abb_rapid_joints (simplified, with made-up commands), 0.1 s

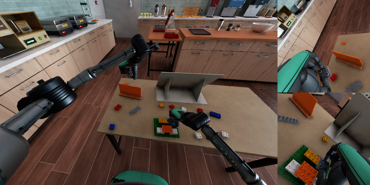R joints 6 36 -26 118 20 -65 30, 434 -151 807, -2 8 -100, 98 18 0, 16, tips 18 26 107, 17 68 107, 7 45 63, -10 43 56, -22 42 51. L joints 75 23 -63 91 32 -115 91, 561 112 1034, 0 0 -100, -70 -71 0, 16, tips 17 -26 107, 17 -68 108, 6 -45 63, -10 -43 56, -22 -42 51. Torso joints 292. Base. Head 7 40. Camera 118 10 1351, 71 9 -70, 12 -99 -1
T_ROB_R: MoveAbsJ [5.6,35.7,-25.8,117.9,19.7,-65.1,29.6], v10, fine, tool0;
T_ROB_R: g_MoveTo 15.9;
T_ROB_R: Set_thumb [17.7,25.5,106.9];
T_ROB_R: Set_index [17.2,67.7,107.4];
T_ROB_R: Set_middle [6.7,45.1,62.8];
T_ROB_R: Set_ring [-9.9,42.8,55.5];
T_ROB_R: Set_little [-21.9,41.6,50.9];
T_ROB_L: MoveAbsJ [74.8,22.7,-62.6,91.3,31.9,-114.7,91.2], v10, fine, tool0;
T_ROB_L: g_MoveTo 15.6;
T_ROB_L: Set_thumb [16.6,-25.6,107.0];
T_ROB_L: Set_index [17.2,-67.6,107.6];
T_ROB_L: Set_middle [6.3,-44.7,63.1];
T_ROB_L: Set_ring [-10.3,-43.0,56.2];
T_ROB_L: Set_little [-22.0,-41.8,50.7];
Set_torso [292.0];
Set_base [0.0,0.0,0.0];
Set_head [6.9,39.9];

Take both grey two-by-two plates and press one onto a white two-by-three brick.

T_ROB_R: MoveAbsJ [-2.1,37.7,-21.8,118.3,16.8,-60.4,34.4], v400, fine, tool0;
T_ROB_R: g_MoveTo 0.4;
T_ROB_R: Set_thumb [17.7,31.7,104.8];
T_ROB_R: Set_index [17.7,61.7,104.8];
T_ROB_R: Set_middle [6.7,45.2,62.8];
T_ROB_R: Set_ring [-10.0,42.6,55.6];
T_ROB_R: Set_little [-21.5,41.6,51.0];
T_ROB_L: g_MoveTo 0.6;
T_ROB_L: Set_thumb [16.8,-32.3,104.3];
T_ROB_L: Set_index [18.1,-61.1,104.6];
T_ROB_L: Set_middle [6.3,-44.7,63.0];
T_ROB_L: Set_ring [-10.4,-43.2,56.1];
T_ROB_L: Set_little [-21.5,-41.4,50.9];
